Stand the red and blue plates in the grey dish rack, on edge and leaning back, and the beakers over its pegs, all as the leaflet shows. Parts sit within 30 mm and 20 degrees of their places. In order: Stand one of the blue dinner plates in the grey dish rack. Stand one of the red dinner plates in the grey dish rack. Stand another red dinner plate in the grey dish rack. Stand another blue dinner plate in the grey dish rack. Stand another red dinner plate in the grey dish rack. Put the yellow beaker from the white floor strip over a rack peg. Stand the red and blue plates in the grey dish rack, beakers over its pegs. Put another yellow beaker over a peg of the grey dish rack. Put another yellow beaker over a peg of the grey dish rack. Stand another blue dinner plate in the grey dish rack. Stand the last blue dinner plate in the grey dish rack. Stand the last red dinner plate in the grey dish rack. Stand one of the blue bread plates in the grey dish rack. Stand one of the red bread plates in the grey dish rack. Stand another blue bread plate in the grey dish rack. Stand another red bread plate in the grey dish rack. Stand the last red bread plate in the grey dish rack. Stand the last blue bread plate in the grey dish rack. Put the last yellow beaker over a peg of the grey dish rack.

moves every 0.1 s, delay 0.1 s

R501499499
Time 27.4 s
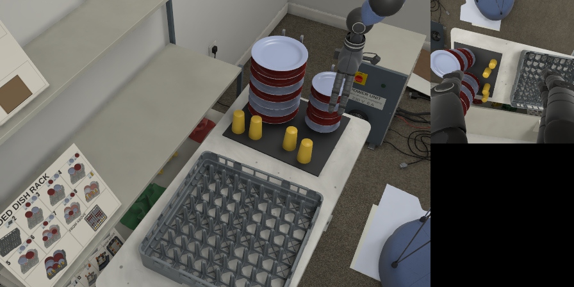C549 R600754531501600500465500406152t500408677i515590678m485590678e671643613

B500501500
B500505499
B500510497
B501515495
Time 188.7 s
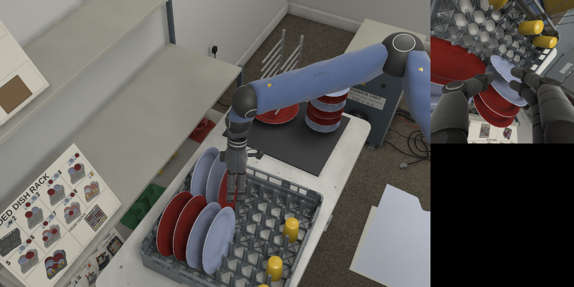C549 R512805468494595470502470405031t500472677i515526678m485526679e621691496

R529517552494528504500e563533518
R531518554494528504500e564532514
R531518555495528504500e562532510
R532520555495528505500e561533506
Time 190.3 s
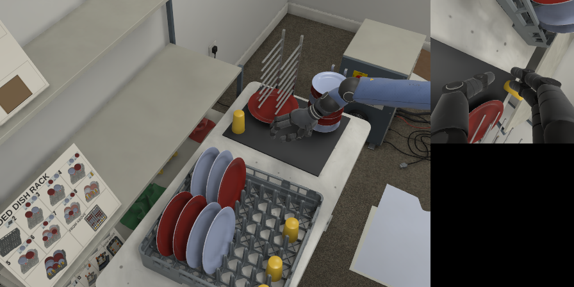C549 R559838559436576511424436503031t500472677i515526678m485526679e704736498

R520516539501528507500
R518516537502529507500
R517515535503529507500
R516515532504529507500
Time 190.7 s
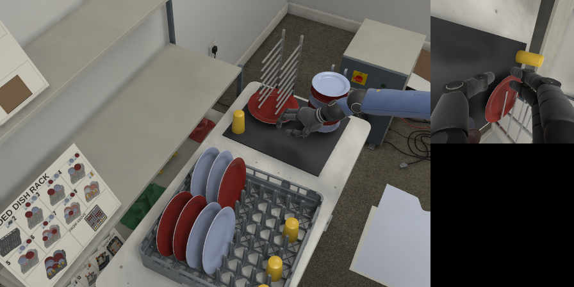C549 R568846577439570537437429532031t500472677i515526678m485526679e710742496

R514514530504528506500
R511513526504526506500e486517502
R508510522504523505500e484514503
R505507514504518503500
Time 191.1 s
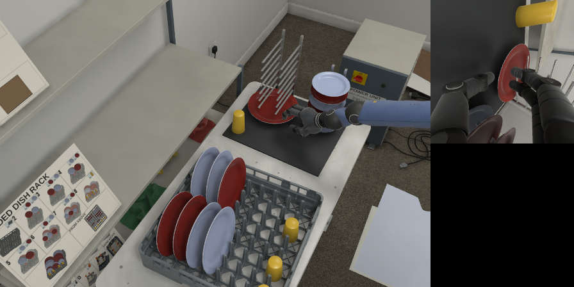C549 R575853591452564560460423549031t500472677i515526678m485526679e708749495

R503504508503512502500
R500501503502506501500
hold
hold
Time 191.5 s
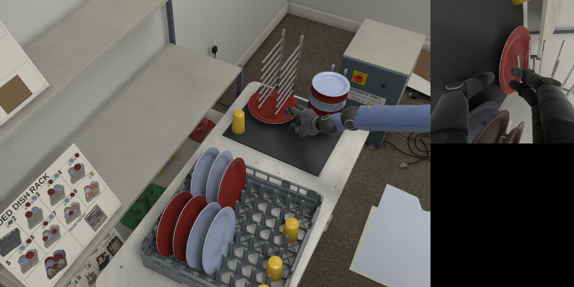C549 R577855595460561569470421553031t500472677i515526678m485526679e705752496

hold
hold
hold
R499497499
R498497500
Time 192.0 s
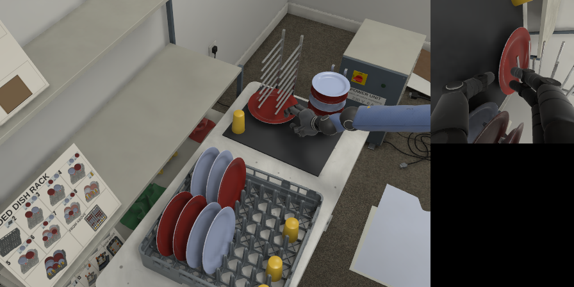C549 R576855595460561569469420552031t500472677i515526678m485526679e704752496

hold
hold
hold
R497502503t500506500i500495500m500494500
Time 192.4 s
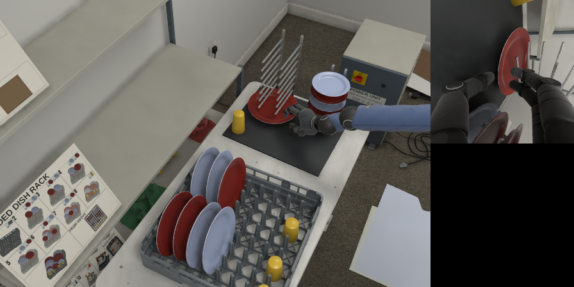C549 R576855595460561569469420552031t500472677i515526678m485526679e704752496

R493507509
R491510512t500506500i500495500m500494500
R491510512t500506500i500495500m500494500
R494508510t500503500i500495500m500494500
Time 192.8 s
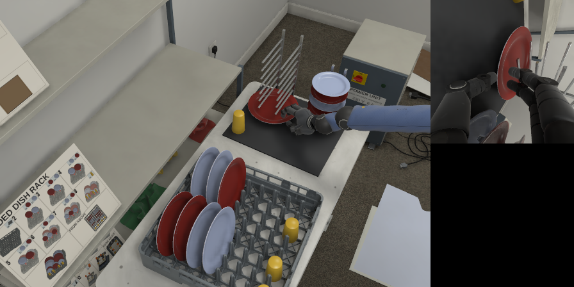C549 R573858600460561569469421552019t500479677i515521678m485520679e700754497

R496505506t500499500i500495500m500494500
R498501502i500494500m500493500
Ri500494500m500493500
Ri500494500m500493500
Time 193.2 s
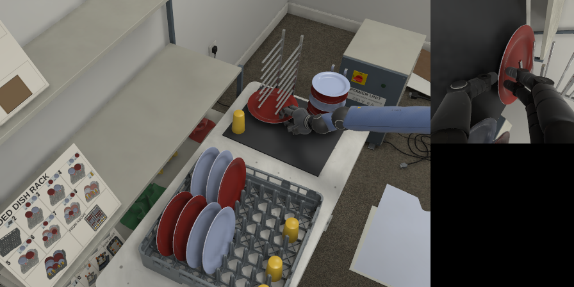C549 R571861602460561569469421552012t500479677i515515678m485512679e696757497

Ri500494500m500499499
Rt500502499i500499499m500496498
Rt500508497i500495497m500492496
Rt500517494i500489495m500485494
Rt500523489i500482491m500479490
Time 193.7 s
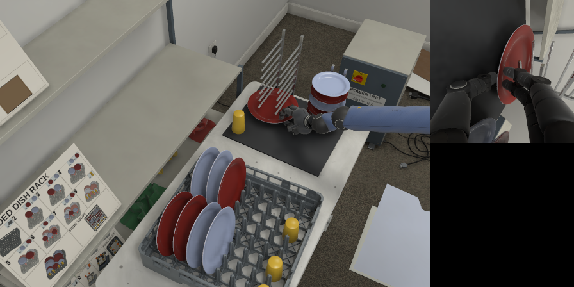C549 R571861603460561569469420552006t500482676i515510678m485509678e696757497

Rt500522489i500482491m500479490
Rt500522489i500482491m500478489
hold
Ri500483492m500479490
R500498497
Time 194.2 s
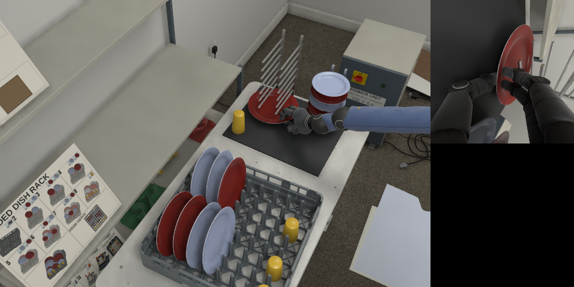C549 R571861602460560569469420552000t500485675i515508677m485507678e696757497

R500494488e502497500
R500489477e508494499
R500484468e513492498
R499482463
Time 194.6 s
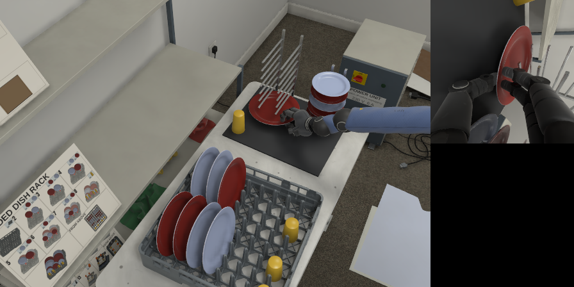C549 R572858596460560569469420552000t500485675i515508677m485507677e698755497

R499480461
R499479461
R499473463497500499500
R498466465495500497500e509483500
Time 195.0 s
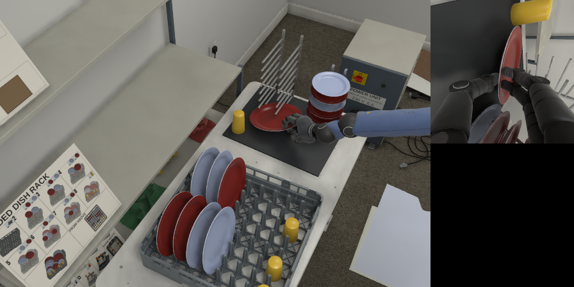C549 R572851580460561569469420552000t500486674i515507677m485507678e706752495

R497456472492500495500e503478503
R496448478488500494500e496475506
R498442483486500492500e489473508
R499441484486498491500t500518491i500482491m500479489e484474508
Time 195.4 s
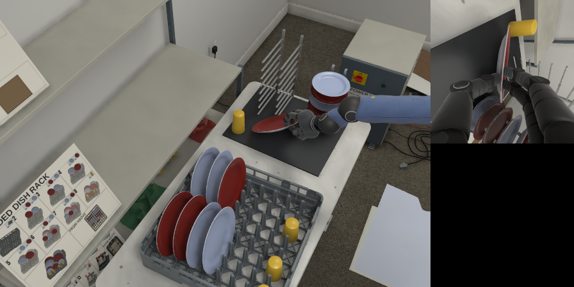C549 R571833569464571561464429561000t500488674i515508677m485507678e709743496

R499442478489490491500e493475504
R499447470492481492500e506476500
R500452466495474493500
R500457465496471494500
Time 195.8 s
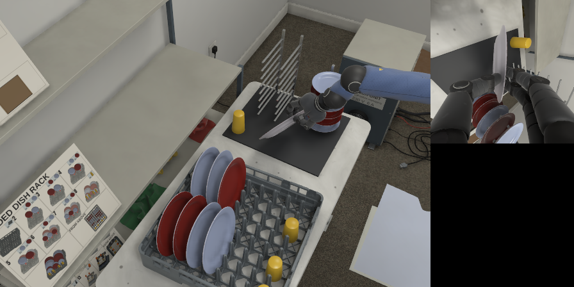C549 R571812559463582544445442561000t500488673i515508677m485507678e709732497

R497460465497470495500
R495465464497470495500
R493469462498470495500t500516493i500481490m500478488
R491473462499470495500e497489502
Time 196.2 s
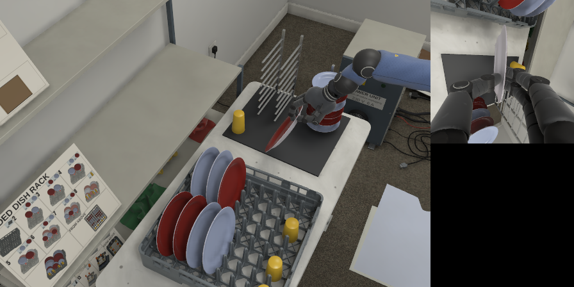C549 R570797543455586524421449533000t500488673i515508677m485507678e714727495

R490477461500470495500e491488503
R488481460500469495500e486489505
R487486460500469495500
R486487461501470496500
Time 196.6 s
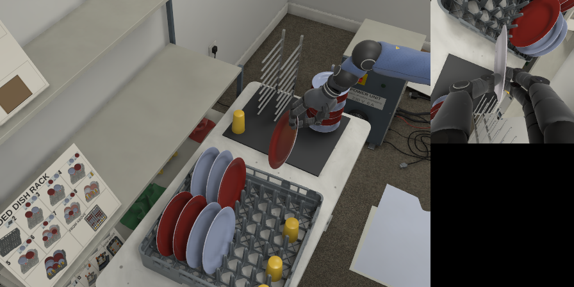C549 R567790527455589505411455496000t500488673i515508677m485507678e711722496

R485490461501470496500
R485492461501470495500e472488509
R483493463502469496500e470478508
R482494465503469496500e468466506
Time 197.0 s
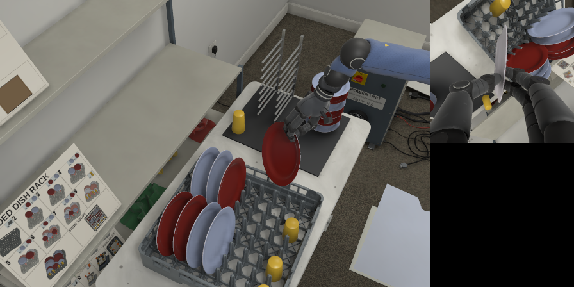C549 R561787511462592489418461457000t500488673i515508677m485506678e702718499

R482495470503470497500e466469505
R481495475503470497500e464469504
R481496479504470498500e462471503
R481496482504470499500e461469501
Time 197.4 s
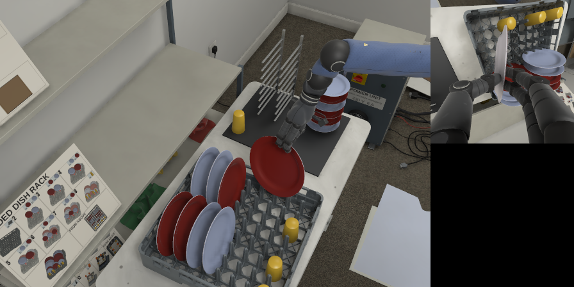C549 R554786499473594479443467424000t500488673i515508677m485506678e688705501

R482496486504470499500e461472500
R481496488505471499500t500516493i500480489m500477487e460469497
R481496490505471500500e460469495
R481496492505471500500e461475495
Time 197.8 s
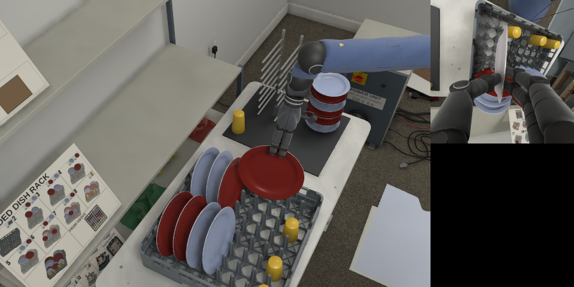C549 R546786494484596476481473406000t500488674i515508677m485506678e671692501

R481496495505471501500e461481495
R481498496505470501500e461484494
R481497497505471501500e462484493
R481497498505471501500e462485492
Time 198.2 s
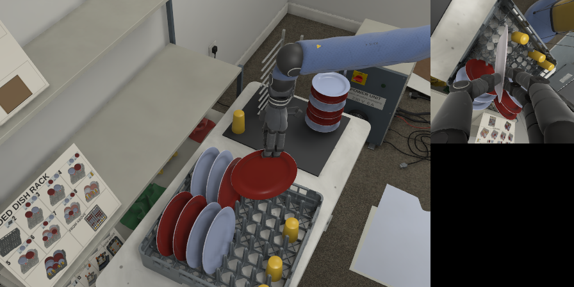C549 R539785492493597477523479405000t500488674i515508677m485506678e655682498

R481497500505471501500
R481497500505470502500
R480496501506470502500
R480497503506471502500
